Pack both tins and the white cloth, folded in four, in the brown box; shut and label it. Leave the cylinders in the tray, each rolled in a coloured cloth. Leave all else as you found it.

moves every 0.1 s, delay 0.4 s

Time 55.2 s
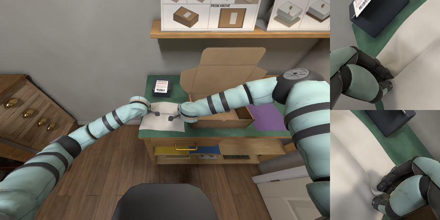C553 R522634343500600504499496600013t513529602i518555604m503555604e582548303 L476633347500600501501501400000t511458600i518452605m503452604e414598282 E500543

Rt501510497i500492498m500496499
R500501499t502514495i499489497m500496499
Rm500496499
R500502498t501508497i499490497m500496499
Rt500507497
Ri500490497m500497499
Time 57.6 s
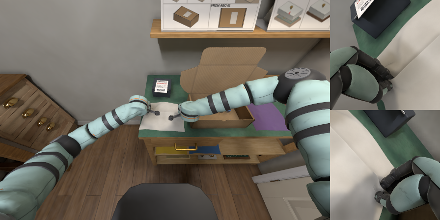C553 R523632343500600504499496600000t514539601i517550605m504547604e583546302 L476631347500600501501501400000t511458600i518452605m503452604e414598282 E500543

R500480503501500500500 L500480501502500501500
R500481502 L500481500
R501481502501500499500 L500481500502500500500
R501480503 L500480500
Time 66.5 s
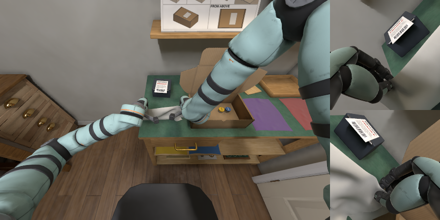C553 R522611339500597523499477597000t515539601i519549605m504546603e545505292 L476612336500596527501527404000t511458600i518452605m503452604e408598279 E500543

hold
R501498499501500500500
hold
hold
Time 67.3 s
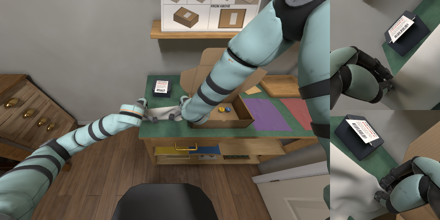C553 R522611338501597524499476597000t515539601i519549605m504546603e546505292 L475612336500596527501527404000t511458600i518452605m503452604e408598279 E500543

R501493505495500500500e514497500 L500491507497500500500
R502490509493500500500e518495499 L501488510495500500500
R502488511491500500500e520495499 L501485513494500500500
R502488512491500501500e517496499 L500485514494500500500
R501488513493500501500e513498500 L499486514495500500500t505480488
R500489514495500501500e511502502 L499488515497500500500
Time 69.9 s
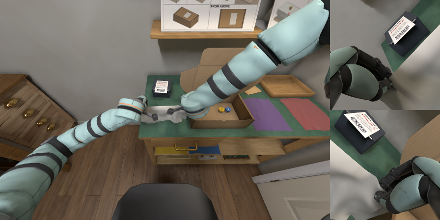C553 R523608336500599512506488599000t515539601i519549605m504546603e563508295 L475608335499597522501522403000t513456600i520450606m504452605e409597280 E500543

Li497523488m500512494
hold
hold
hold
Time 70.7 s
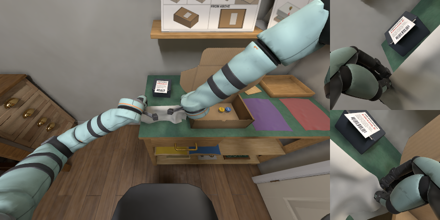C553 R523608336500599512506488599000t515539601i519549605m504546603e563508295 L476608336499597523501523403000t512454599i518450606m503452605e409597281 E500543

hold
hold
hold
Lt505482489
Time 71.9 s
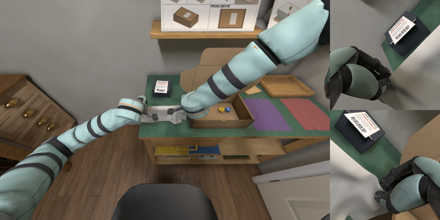C553 R523609336500599512506488599000t515539601i519549605m504546603e563508295 L475608335499597523501523403000t512454599i519450606m502451606e409597280 E500543

hold
R501495496498500500500 L501495496498499500500
R500491493497500500500 L501491493496499500500
R501488489496500500500 L502487489494500500500
R501487485495500500500 L503486486492501500500
R500489483496500500500 L502489483494500500500
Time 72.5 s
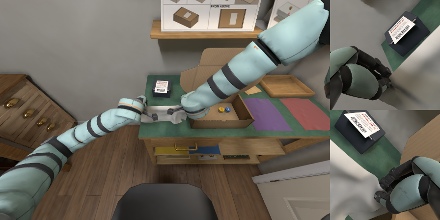C553 R523608335500599511506489599000t515539601i519549605m504546603e564507294 L476608335499598521501521402000t512453599i519450606m503451606e410597281 E500543

R500494481497500500500 L501493480e502502501
R501497480 L501497479499500500500
R500499481 L501499481
R500502489499500500500 L501502489498500500500
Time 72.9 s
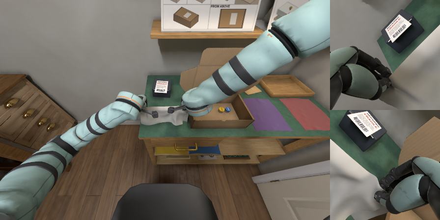C553 R523603330500600505506495600000t515539601i519549605m504546603e565502291 L476603329500599512501512401000t512453599i519450606m503451606e413597282 E500543

R500506498498499500500 L501506498496500500500
R500509507496499500500 L500509507495500500500
R501511514496499500500 L500511514495500500500
R501513515496499500500 L500512516495500500500
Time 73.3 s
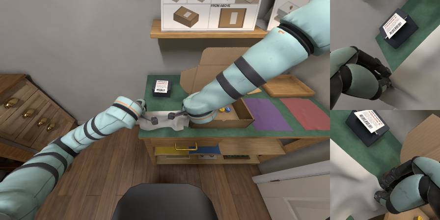C553 R523603323500600503506497600000t515539601i519549605m504546603e565501290 L477603322500599511501511401000t512453599i519450606m503451606e413599281 E500543

R500513515496499501500 L500512515495500500500
R500512514495499501500e504516509 L500512514495500500500
R500513514495499500500e507519510 L500513514494500500500
R500513514496499500500e506520510 L500513514494500500500
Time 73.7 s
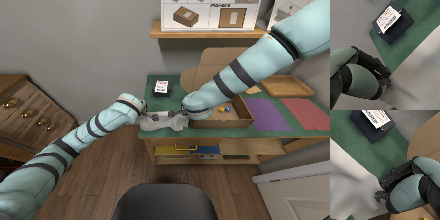C553 R523609327501600497504503600000t515539601i519549605m504546603e565505293 L476609327500600502501502400000t512453599i519450606m503451606e413599281 E500543

R501513514496499500500e505519509 L500513514495500500500
R500513514496499501500e505521509 L500512514495500500500
R500514514496499501500e503522509 L500513514495500500500
R501514514496499500500 L500513514495500500500
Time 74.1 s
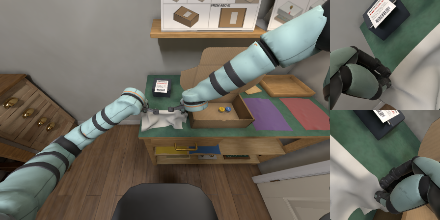C553 R523615334500599489503511599000t515539601i519549605m504546603e568513297 L476615333500600493501493400000t512453599i519450606m503451606e415598282 E500543

R501513514496499500500 L500513514495500500500
R500513514496499500500 L500513514496500499500
R500513514497499500500 L500513514496500499500
R500513513497499500500 L499512513496500500500
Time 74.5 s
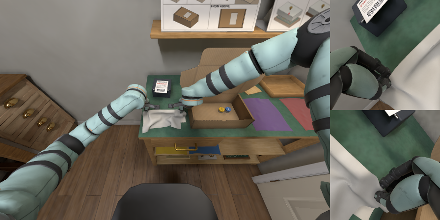C553 R523622340500598482501518598000t515539601i519549605m504546603e568521300 L476622340499599484501484401000t512453599i519450606m503451606e418597284 E500543

R500511511498499501500 L500511511497500500500
R500508508499499501500 L500508508498500500500
R501505506499500500500 L500504505499500500500
L500501502
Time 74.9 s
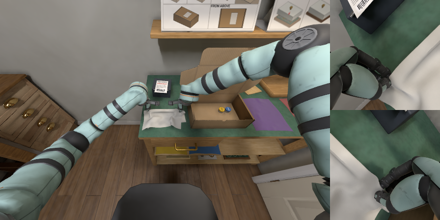C553 R523629347501597476500524597000t515539601i519549605m504546603e566528303 L476629346500597477501477403000t512453599i519450606m503451606e421597286 E500543

R500499499 L500500500500499500500
hold
L500498499
hold
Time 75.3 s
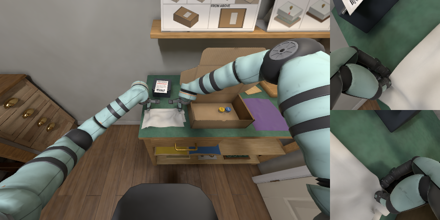C553 R523632350500597474499526597000t515539601i519549605m504546603e566533304 L476632349500597474501474403000t512453599i519450606m503451606e423596287 E500543

hold
R501499499
L501498499
R501499499
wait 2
R500498500503500500500t500509496i498489496m500498499 L500498500503500500500i497524488
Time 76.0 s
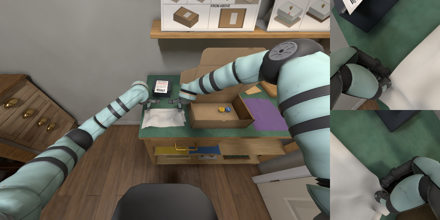C553 R523632350500597474499526597000t515539601i519549605m504546603e566533304 L476632350500597474502474403000t512453599i519450606m503451606e423596287 E500543

R500497501505500500500t500507498i498491497m500498500e503502500 L500497501505500500500t503490494i498519491m501509495
R500496501507500500500t499502499i499494498m499501500 L500496501507500500500t501509502i498505497m501500498
R501496502509500500500t499494502i500499499m499503501 L500496502509500500500t501516505i500502499m501500499
R501494501509500500500t499483503i500508500m499511501 L499493501509500500500t502524506i503497499m502493500
R500492500508500500500t499488503i500503500m500505501 L499492500508500500500t502522506i502499500m501496500
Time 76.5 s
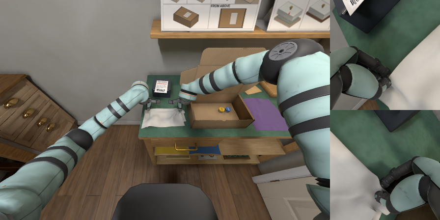C553 R523632350500597477499523597000t514539601i518549605m504546603e566532304 L477631350500597477502477403000t512453599i519450606m503451606e423596286 E500543

R500488498506500500500t499486502i500509501m500508501 L500488499506500501500t501517502i500493500m500492500
R500485496505500500500t500495501i500502501m500502501 L500484497505500501500t500504500i500498500m500498500
R500481494504500500500t500492500i500507500m500507500 L499480496504500500500t499504500i499493500m500494500
R501479493503500500500t500498500i500501500m500501500 L498479495503500500500t499500500i500497500m500498500
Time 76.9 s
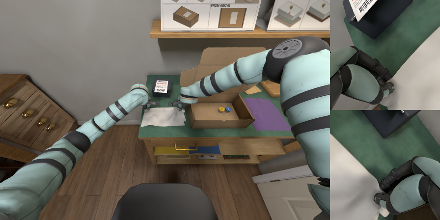C553 R523630352500599489499511599009t513530603i518552605m503552605e567530303 L476630351500599489502489401008t513469604i518449605m503448605e420598285 E500543

R500480493503500500500t500494500i500506500m500506500 L498480495503500500500t500506500i500492500m500493500
R500482494502500500500t500499500i500501500m500501500 L499482495502500500500t500501500i500498500m500498500
R500486495501500500500t500494500i500507500m500507500 L499485496502500500500t500506500i500494500m500493500
R500489496501500500500t500491500i500508500m500508500 L499489498t500508500i500492500m500492500
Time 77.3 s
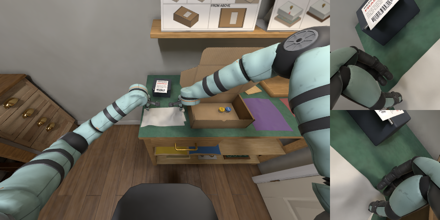C553 R523623351500600496499504600025t513521605i518558605m503558605e569524301 L476623351500600497502497400024t513479605i518443605m504443605e418597285 E500543

Rt500492500
L500497499
hold
hold
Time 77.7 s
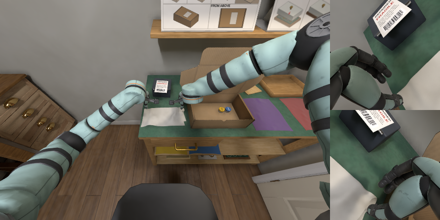C553 R523617349500600500499500600033t513517605i518562605m503562605e570520300 L475616349500600500502500400033t513483605i518438605m504437605e418596285 E500543

R502500497501500499500t500502500i500498500m500498500 L499498497500504500500t500501500
R503503495501500498500t500506500i500497500 L498498495500508500500t500501500m500499500
R504505493500500496500t500503500i500498500 L497497494500511500500
R506506492500500495500t500508500i500494500m500493500 L496497494500514500500t500501500i500499500
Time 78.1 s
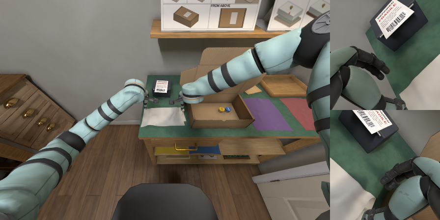C553 R523616348500600500499500600045t512510605i518568605m503568605e570520300 L475615349500600500502500400046t513490605i518431605m503431605e418596285 E500543

R506507492500500495500t500505500i500490500m500489500 L495497493500515500500
R506508492500500495500t500507500i500493500m500488500 L496497493500515500500t500501500m500499500
R505508492500500496500t500510500i500491500m500489500 L497497493500515500500i500499500
R505508492500500496500t500511500m500494500 L497497494500514500500t500502500i500499500m500499500
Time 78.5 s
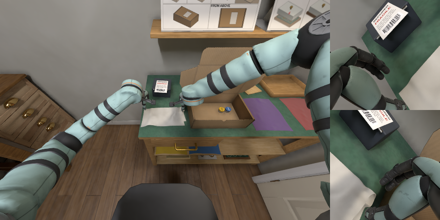C553 R524618347504600500499500600040t513514605i518566605m503567605e569520300 L474615348500600500488500401047t512490605i518431605m503431605e413595283 E500543

R505508492500500496500t500505500i500494500m500495500 L499498494500514500500m500499500
R504509493500500496500t500505500i500494500m500496500 L500499494500515500500i500499500m500499500
R503510494500500497500t500504499i500497499m500498499 L502500495500515500500i500499500m500499500
R503510495500500498500t501510497i500494498m500496498 L503500495500515500500t500501500i500498500m500499500
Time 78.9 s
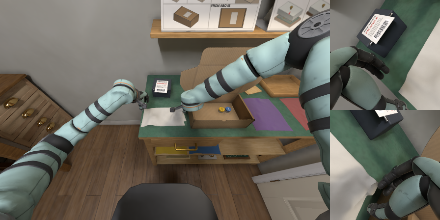C553 R527622344511599500499500600020t513523605i518556606m503553606e566521301 L472614345500600500466500406049t512491605i518430605m503430605e407594281 E500543

R503508496500500498500t500502500i500498500m500499500 L504500496500514500500i500499500m500499500
R502507496500500498500t500505498i500496499m500498499 L504500496500512500500i500499500m500499500
R502506496t499498501i500501501m500500501 L503500496500510500500
R502504497500500499500t500502500i500499500m500499500 L502499497500507500500
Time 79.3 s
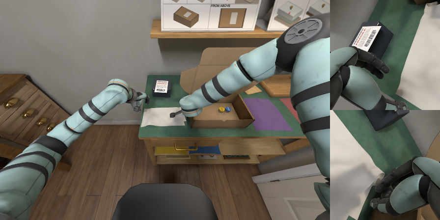C553 R529627341516599500499500600008t513529605i518550605m503549605e564524302 L473615343500600501445501416051t512493605i518429605m503429605e404593280 E500543

R501501498t501507498i500496499m500498500
Rt501500500i500499500m500499500
Rt500497501m500500501
Rm500501501
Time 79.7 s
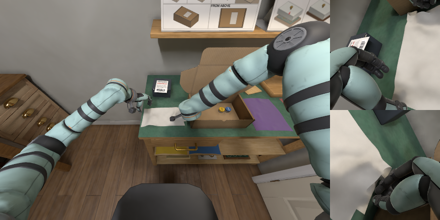C553 R530630340519598500499500600002t513533603i518547605m503548605e563526303 L474615342500600501431501427052t512493605i518428605m503428605e404592280 E500543

R501499498
R500499496
R500500494
R500501493
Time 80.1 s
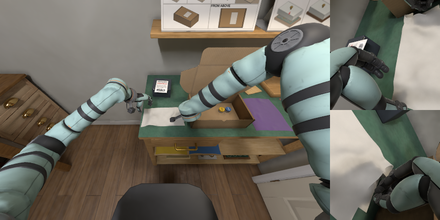C553 R530631340519598500499500600001t513533604i518546605m503547605e563526303 L474615342500600501430501428053t512493605i518428605m503428605e404592280 E500543

R500502492
R500503494
R500503497
hold
